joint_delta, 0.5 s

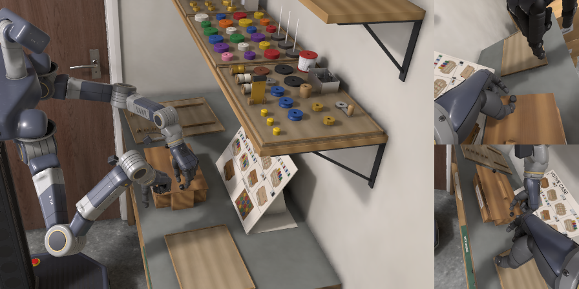R joints 71 55 -49 106 79 -101 -29, 423 -300 972, 0 0 -100, 68 74 0, 42, tips 15 8 124, 15 86 126, 7 43 74, -10 40 66, -21 39 60. L joints -9 79 -72 56 71 -61 0, 540 -197 937, 0 0 -100, -47 88 0, 14, tips 16 -27 124, 15 -68 125, 6 -44 70, -10 -40 61, -21 -39 55. Torso joints 535. Base. Camera 269 -1533 2026, 23 80 -56, 97 -24 5

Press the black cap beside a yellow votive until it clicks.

R500500500500500500500501t500500500i500500500m500500500r500500499l500500500 L500500500500500500500490t499493500i500508500m500500505r500500505l500500504 B500500500
